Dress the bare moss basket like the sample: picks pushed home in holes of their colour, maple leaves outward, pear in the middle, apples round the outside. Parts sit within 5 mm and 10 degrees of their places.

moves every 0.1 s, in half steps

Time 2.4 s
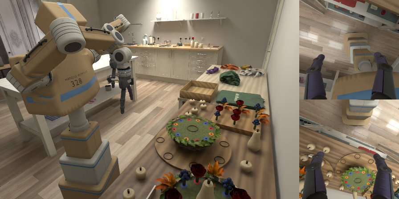C525 R468593437500600500519500598126t500426646i500574647e429510400 L446586504500600500481500402126t500575646i500426647e452502557

R498498500t500501500i500499500 L498498500
R497500496507500505500t500512500i500488500
R497502492518502513500
R497502484538504524500t500511499i500489499
R500502478560506533500t500507499i500490499
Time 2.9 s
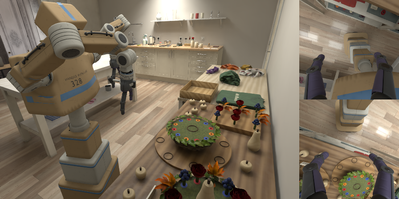C525 R468593436487597520522483596105t500439646i500560647e430514394 L446586504500600500481500402126t500575646i500426647e452502557

R506498463578506532500t500506500i500489500
R515490445591510521500t500505500i500488500
R523482421594514507500t500506500i500488500
R528478402592518491500t500507500i500489500
R527476384587524473500t500508500i500495500
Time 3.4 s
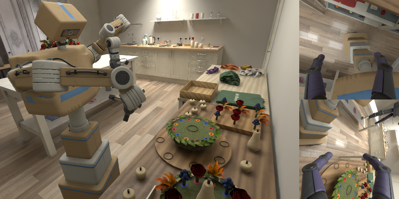C525 R475589417487550586532420551078t500449646i500543647e425535368 L446586504500600500481500402126t500575646i500426647e452502557

R521476373575530461500t500508500i500496500
R513474370561534453500t500508500 L496498503
R506470367552538445500t500499500i500493499
R501464372542542436500t500509500i500478497
R498458377535544429500t500502500i500497500
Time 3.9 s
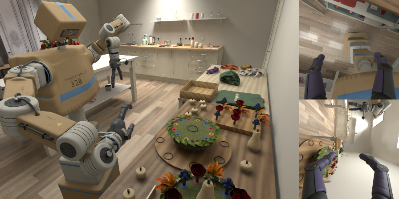C525 R479580382529498596492400501055t500458646i500530645e407557352 L446586504500600500481500402126t500575646i500426647e452502557

R497450385530550424500t500503500i500506501
R502444402526552425500
R509438419524554425500
R518436438526556427500
R526434451535560427500
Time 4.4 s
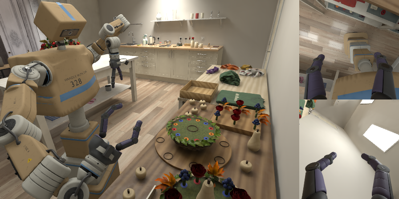C525 R482564357552449568429429501065t500459646i500540647e399573351 L446586504500600500481500402126t500575646i500426647e452502558

R530436459542560434500
R529444457551560443500e553556562
R529452453561562449500e565546572
R524466449566560459500
R518480440573558465500
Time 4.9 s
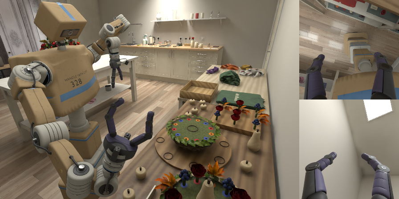C525 R488552341539408503410463523065t500459646i500540647e412586367 L446586504500600500481500402126t500575646i500426647e452503557

R512496429579558475500
R507514420581556485500
R502530413582554492500e548476545
R501542411581552501500e544478547
R501550407583548511500e541474542
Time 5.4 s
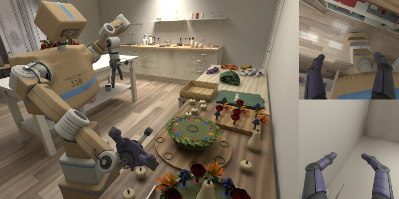C525 R488561314512432428424447537065t500459646i500540647e425584380 L446586504500600500481500402126t500575646i500426647e452502557

R500550401585542520500e542460536
R497538411579532523500e544446533
R490518431568520519500e544434533
R487504447559512514500e544416533
R482496454555508513500e536402520
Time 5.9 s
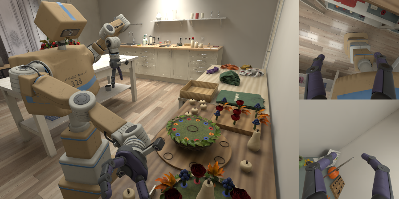C525 R486571292499488401443419511065t500459646i500540647e435570389 L446586504500600500481500402126t500575646i500426647e452502557

R470488464558506509500e533366525
R460482476561502504500e521340527
R451480488565498501500e498338512
R439476508572494492500e471330509
R427476535580492481500e442328506
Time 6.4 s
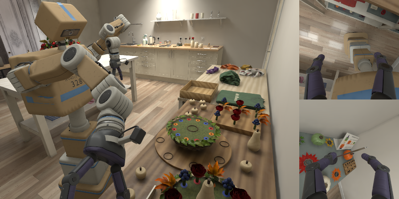C525 R474569288501545411444426463065t500459646i500541647e437530394 L446586504500600500481500402126t500575646i500426647e452502557

R424470569584486470500e419332503
R438466600583480460500e401354500
R459458616574476455500
R475454620561476455500
R488460597547480464500e422442493
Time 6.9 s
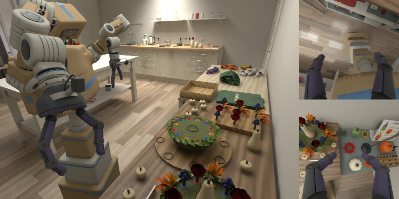C525 R463560316539581457440487421065t500459646i500541647e411493396 L445586504500600500481500402126t500575646i500426647e452502557

R493468568532486474500e459474495
R498480537518492487500e481492495
R498492514507496495500e493498493
hold
hold
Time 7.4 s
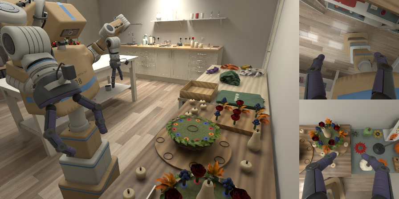C525 R463558323549582468444501417065t500459646i500541647e405489396 L446586504500600500481500402126t500575646i500426647e452502557

hold
hold
R496496503
R494494503
hold
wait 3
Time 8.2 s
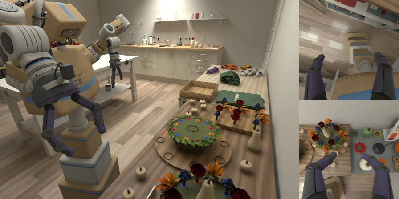C525 R463557323548582468444501417065t500459646i500541647e405488396 L446586504500600500481500402126t500575646i500426647e452502557

R499498504e512510502 L498496502
R499504504e521520505
R499512504e525530504 Le494508503
R496518503e525536504 Le492512503
R496522503e523540502 Le490514504
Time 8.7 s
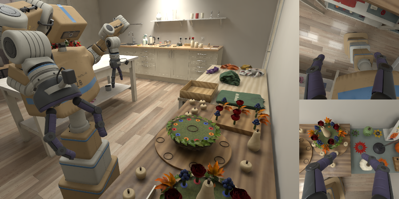C525 R463560323548582468444501417065t500459646i500541647e409494397 L446586504500600500481500402126t500575646i500426647e450504558

R498526502e523544502 Le487516504
R498530502500500500500e522550500 L496496503e485520505
R498534502e520554501 Le483522505
R496536503e520556501 Le482524503
R496538503e520556501 Le482524501
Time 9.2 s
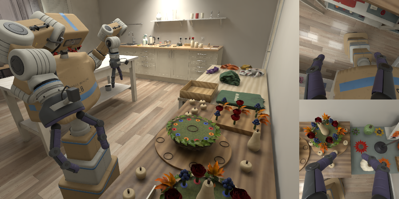C525 R463570323548582468444501417065t500459646i500541647e414507398 L446586504500600500481500402126t500575646i500426647e446509559

R498540502e520556499 Le480522501
R498540502e520558499 Le480522499
R499538504e518556499 Le481524497
R499538504e518556499 Le479524495
R498534502e516556497 Le479524495
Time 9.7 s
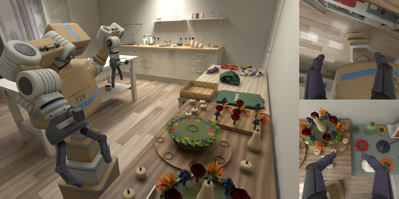C525 R463581323548582468444501417065t500459646i500541647e419521398 L446585504500600500481500402126t500575646i500426647e441515560

R496532503e515552495 L498500502e479522493
R498526502e514544498 Le483518493
R498524502e513540496 Le485516492
R496518503e513536496 L496500503e489514494
R496510503e513528496 Le493510495
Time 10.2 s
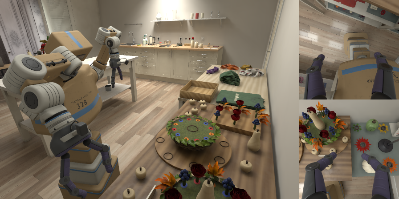C525 R463589323548582468444501417065t500459646i500541647e422533398 L446586504500600500481500402126t500575646i500426647e436520559

R499506504e513522496
Re512516496
R498498502
hold
hold
B500500501
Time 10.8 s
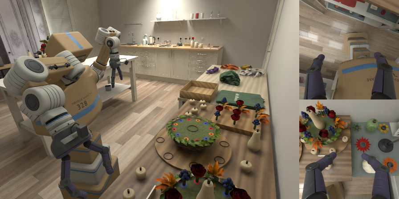C525 R463590323548582468444501417065t500459646i500541647e424535397 L446586504500600500481500402126t500575646i500426647e435520558

B502500505
B505499513
B507498522
B510497531
B513497539
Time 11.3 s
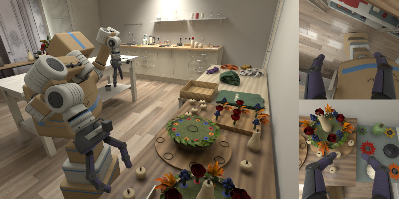C525 R478590328550582472450501413065t500459646i500541647e432536399 L447586507500600500488500401126t500575646i500426647e433520560

B516497546
B518496552
B520496560
B521496565
B524495572
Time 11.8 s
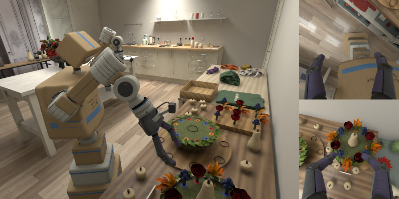C525 R519590350555582484470501405065t500459646i500541647e458536409 L450586518500600500510500400126t500575646i500426647e426520567

B526495576
B527495580
B527495582
B527494582
B528494584
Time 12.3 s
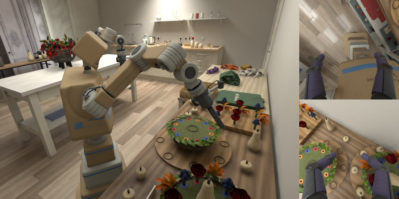C525 R566590393558582501500501400065t500459646i500541647e490535431 L451586534500600500539500408126t500575646i500426647e413520573

B529495585
B528495583
B528495582
B526495578
B525495574
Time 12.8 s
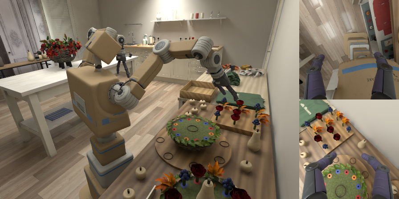C525 R599590450555582518529501404065t500459646i500541647e515535463 L447586549500600500565500424126t500575646i500426647e399520575

B524495570
B521496563
B519496557
B517496552
B515497546
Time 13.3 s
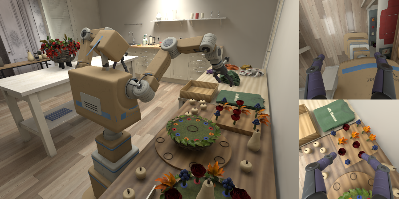C525 R611590495550582529550501413065t500459646i500541647e527535491 L441586559500600500580500440126t500575646i500426647e388520574

B513497537
B510498529
B507498521
B504499512
hold
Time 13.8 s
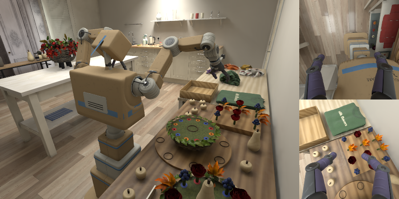C525 R613590513547582533557501418065t500459646i500541647e530535504 L439586562500600500585500447126t500575646i500426647e384520572

hold
hold
hold
hold
R495506507498502500500
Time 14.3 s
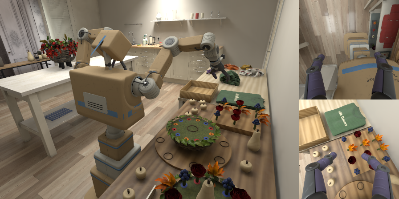C525 R613590513547582533556501417065t500459646i500541647e530535504 L439586562500600500584500447126t500575646i500426647e384520572

R490520514494504503500e492508515
R483544529491506510500
R479564542490510514500
R476584553488514516500
R473590557489514518500
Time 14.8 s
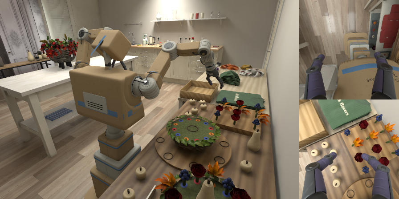C525 R609608523540589522549500413065t500459646i500541647e528543512 L439586562500600500584500446126t500575646i500426647e384520572

R471594560489514520500
R473594557491514520500
R473594557491514522500
R475590555491514522500
R476582551493514517500
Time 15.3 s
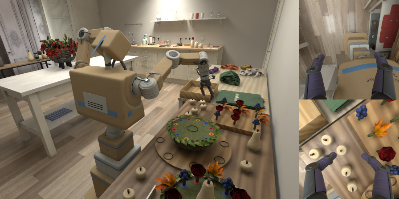C525 R602633538523597509537500407065t500459646i500541647e533557518 L439586562500600500584500446126t500575646i500426647e384520572

R479572544494512515500
R483550531496508511500
R491528518499504506500
R493510507
hold
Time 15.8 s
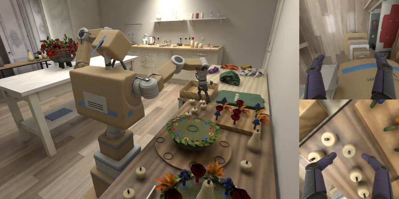C525 R600644545517598505532500405065t500459646i500541647e539565516 L439586562500600500584500446126t500575646i500426647e384520572

hold
hold
hold
R500512498
R504528497
R502542498
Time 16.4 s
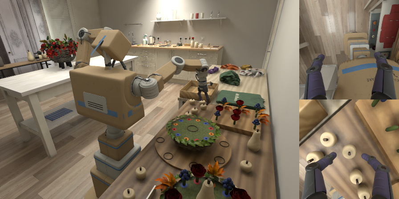C525 R600647545517598506533500405065t500459646i500541647e540567516 L439586562500600500584500446126t500575646i500426647e384520572

R499548496t500505500i500495500
R498536498500500500500
R498520498t500505500i500495500
Rt500505500i500495500
R496500499t500505500i500495500
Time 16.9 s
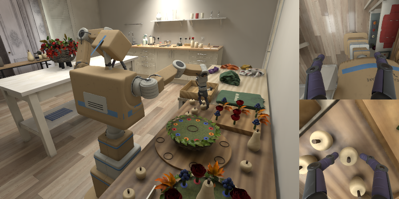C525 R601656544516599505532500405054t500465646i500535647e541572517 L439586562500600500584500446126t500575646i500426647e384520572

Rt500505500i500495500
Rt500505500i500495500
Rt500505500i500495500
Rt500503499i500495499
R495490495t500507498i500489497
R496482490t500511497i500482495
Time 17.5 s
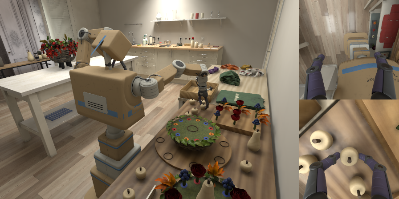C525 R600655544516598505532500405045t500470646i500531647e541572517 L439586562500600500584500446126t500575646i500426647e384520572

R497466472500504500500
R497450446500508500500t500512497i500483496e486458500
R497438419500510500500e482448499
R496434401500512500500e485450494
R498432389498514500500e492452487
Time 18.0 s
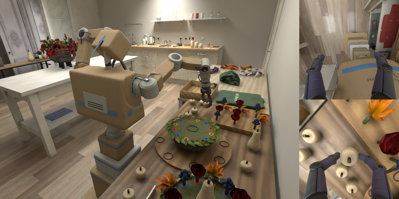C525 R601641526517598505524501403044t500470646i500530646e536561517 L439586562500600500584500446126t500575646i500426647e384520572

R497430383498514500500
R499434383498514500500e507448468
R498440381498514502500e512446460
R498452377498516502500e519458456
R497468375498516500500
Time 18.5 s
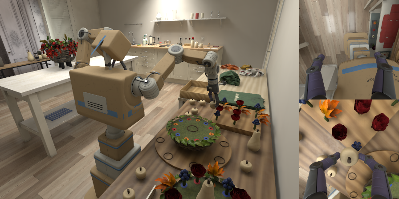C525 R601626494517598503511501401044t500470646i500530646e537547509 L439586562500600500584500446126t500575646i500426647e384520572

R499486372498516500500
R498502368498516500500
R499514370498516500500
R498518368498518500500
R499520370498516500500
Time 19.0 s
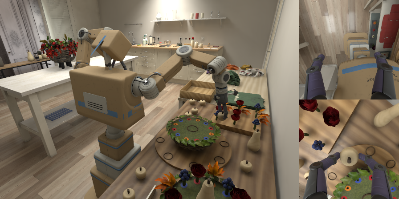C525 R601629459517598500496500400044t500470646i500530646e548547496 L439586562500600500584500447126t500575646i500426647e384520572

R497522375498516500500
R495534385500514500500
R493548408500512500500e538526439
R486556440498508498500e526528463
R481556469498504498500e518532489
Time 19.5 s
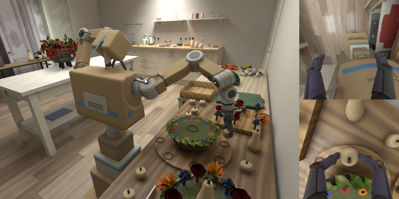C525 R600642435517599498486500401044t500470646i500530646e559552479 L439586562500600500584500446126t500575646i500426647e384520573

R480546489
R484528499
R490512502
hold
hold
hold
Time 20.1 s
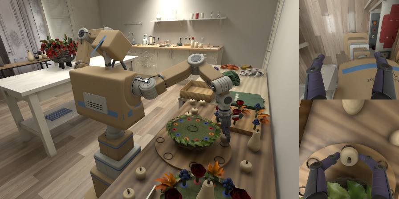C525 R597648435517598497485500401044t500470646i500530646e561557479 L439586562500600500584500446126t500575646i500426647e384520573

R496496501
R496498501
R498506500
R498514498
R498514498
R498510498t500509498i500487497
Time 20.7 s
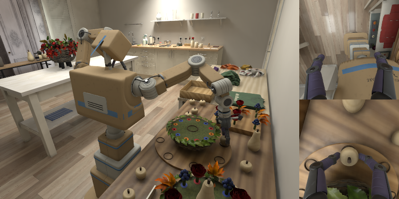C525 R597651435517598497485500401044t500470646i500530646e562559479 L439586562500600500584500446126t500575646i500426647e384520573

Rt500503499i500496499
R498500500t500499500i500501500
Rt500497500i500503500
Rt500495500i500505500
R496496499t500490500i500509500
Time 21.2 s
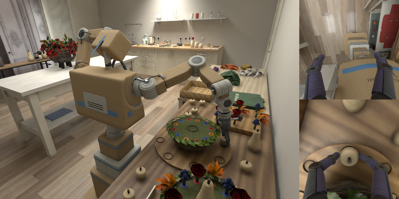C525 R597652435517598497485500401050t500467646i500533646e562559479 L439586562500600500584500446126t500575646i500426647e384520573

Rt500493500i500507500
Ri500504500
R498494500
R498486500
R498472500t500499500i500501500
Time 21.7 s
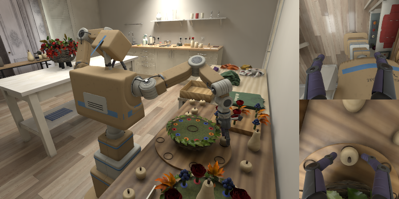C525 R597651435517598497485500401063t500460646i500539646e562559479 L439586562500600500584500446126t500575646i500426647e384520573

R496452501500502500500
R495434507
R492422526500508502500
R489418546501514504500
R484428576501520504500
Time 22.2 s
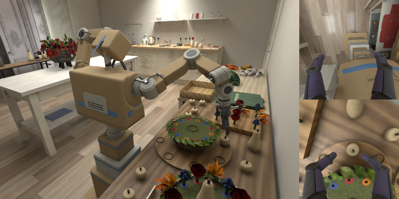C525 R596634440516599496480500402065t500459646i500540646e556549485 L439586562500600500584500446126t500575646i500426647e384520573

R480446599503528506500
R477468615503532506500
R475488618503532506500
R476506622503534508500e447498561
R477516617503534508500
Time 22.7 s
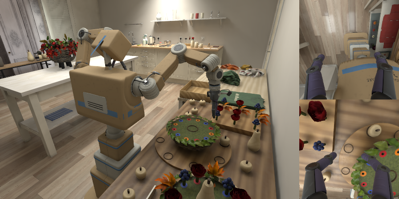C525 R591628470510599494453500412065t500459646i500540646e540545504 L439586563500600500584500447126t500575646i500426647e384520572

R475522618505534505500
R475528618505534505500
R475530620505534505500
R475530618507534503500
R477530615507534503500
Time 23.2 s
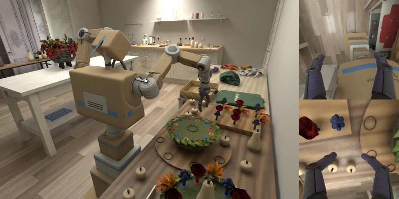C525 R585636502503600495429499430065t500459646i500540646e531548514 L439586562500600500584500446126t500575646i500426647e384520572

R476528611507532503500
R479524603507530503500
R481522590507526503500
R486514563506520501500
R491506534504512499500
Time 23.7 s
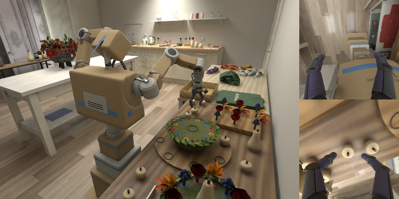C525 R580643527500600499414499450065t500459646i500540646e529552518 L439586563500600500584500446126t500575646i500426647e384520572

R496500513
R498498502
hold
hold
R497512496
R495530495
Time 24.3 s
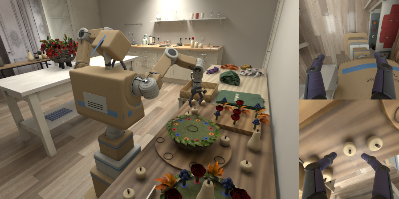C525 R580645529500600500413500452065t500459646i500540646e529553518 L439586562500600500584500447126t500575646i500426647e384520572

R495544495
R497546496t500505500i500495500
R498536498e512522502
R498520498t500505500i500495500
R497508496t500505500i500495500
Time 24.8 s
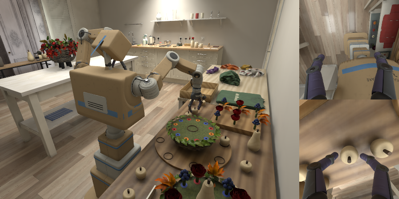C525 R580655529500600500413500452056t500464646i500536646e531559520 L439586562500600500584500446126t500575646i500426647e384520572

Rt500505500i500495500
Rt500505500i500495500
Rt500505500i500495500
Rt500501500i500495500
Rt500503499i500494499
R498496500t500508498i500488497
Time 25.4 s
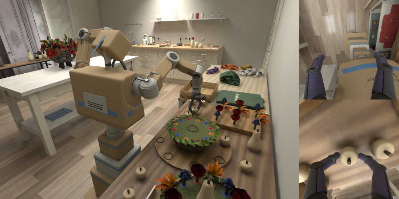C525 R579656529500600500413500452046t500468646i500531647e530559520 L439586562500600500584500446126t500575646i500426647e384520572

Rt500512497i500484496
hold
Rt500512497i500483496
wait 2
R497486494
R498474486
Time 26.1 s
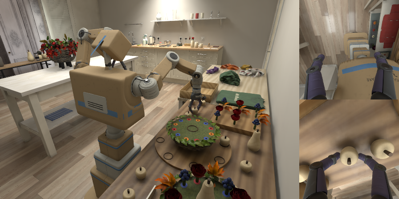C525 R579655529500600500413500452044t500470646i500530646e530559520 L439586562500600500584500446126t500575646i500426647e384520572

R498458464
R499446435500502500500
R499440409
R500438392
R501438386
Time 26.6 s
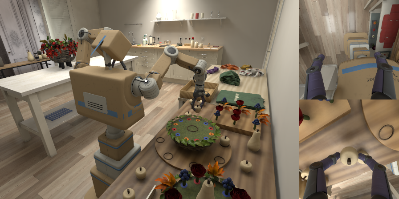C525 R580642510501600501412501452044t500470646i500530646e529549516 L438586562500600500584500446126t500575646i500426647e384520572

R501440384
R501438382498502500500e519458454
R500438380
R499442383
R500446380
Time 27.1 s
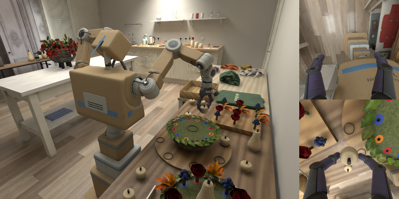C525 R580626479501600501412501453044t500470646i500530646e534538504 L439586562500600500584500446126t500575646i500426647e384520572

R502458378498502502500
R502472376
R499484374
R499490370
R501494370498502498500
